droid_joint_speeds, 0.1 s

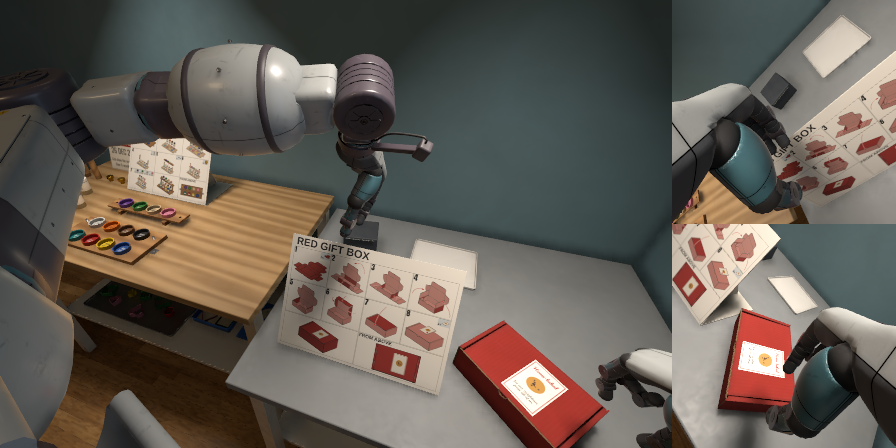R joints 27 31 -9 124 50 -94 -10, 560 -200 221, 0 -1 -100, 74 68 -1, 31, tips 21 23 153, 22 93 154, 9 55 93. L joints 112 65 -93 125 74 -97 68, 541 307 400, -30 13 -94, -93 -26 26, 50, tips 21 -23 153, 29 -93 155, 6 -93 154. Torso joints 556. Base. Head 35 36. Camera 117 50 752, 66 46 -59, 57 -82 0

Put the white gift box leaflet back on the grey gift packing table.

done
